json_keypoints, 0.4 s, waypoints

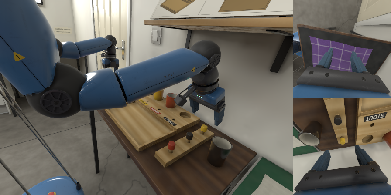R 618 -317 118, 46 0 -89, 0 100 0, 78. L 540 333 66, 0 0 -100, 100 0 0, 56. Base. Camera 195 -521 359, 55 72 -43, 81 -58 8
{"right": {"points": [562.6, -317.3, 224.5, 617.8, -366.1, 117.8, 617.5, -267.9, 118.0]}, "left": {"points": [540.7, 333.0, 185.8, 578.2, 333.0, 65.6, 502.2, 333.0, 66.0]}, "base": [0.0, 0.0, 0.000]}

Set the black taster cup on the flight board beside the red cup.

{"right": {"points": [535.6, -400.1, 219.5, 590.6, -449.4, 112.9, 590.5, -351.2, 112.7]}, "left": {"points": [540.8, 333.0, 185.7, 578.2, 333.1, 65.6, 502.2, 333.0, 65.9]}, "base": [0.1, -0.2, 0.000]}
